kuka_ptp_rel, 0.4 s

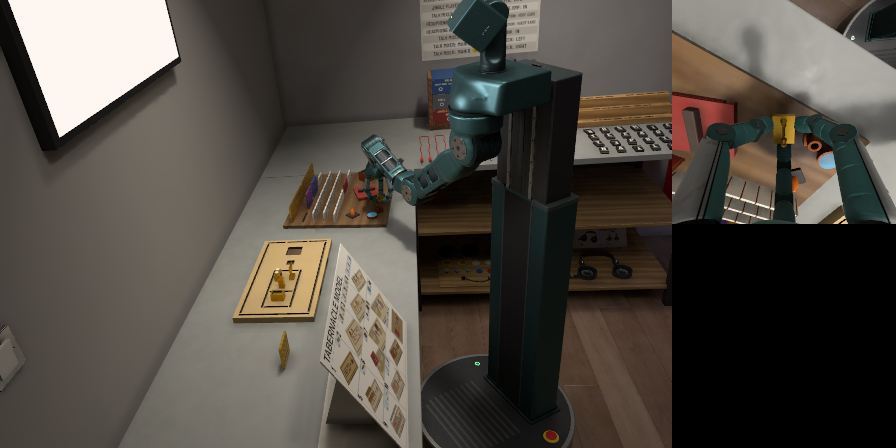R joints 85 43 70 -25 -80 -144, 82 -571 50, 0 0 -100, 57 82 -1, 27, tips 0 -22 152, 19 11 153, -19 11 152. Torso joints 605. Base. Camera 902 1112 992, -31 -82 -48, -91 41 -11

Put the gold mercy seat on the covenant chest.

PTP_REL {A1 -1.19, A2 1.78, A3 0.57, A4 -2.08, A5 -4.56, A6 3.77}
GRIP(11.6)
